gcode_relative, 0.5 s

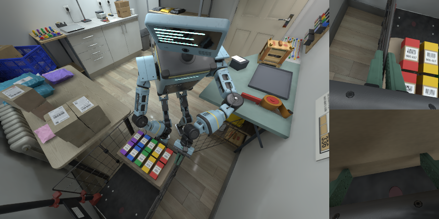R 336 -264 398, 40 -53 -75, -71 -69 10, 108. L 593 -179 758, 47 -50 -73, -74 -68 -1, 7. Base. Camera 769 -286 1490, -62 14 -77, 24 97 -2

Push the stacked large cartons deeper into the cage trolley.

T1 G91 G1 X23.0 Y-24.6 Z0.4 A0.9 B0.9 C-0.1 S107.9
T2 G91 G1 X0.0 Y0.0 Z0.0 A0.0 B0.0 C0.0 S0.0
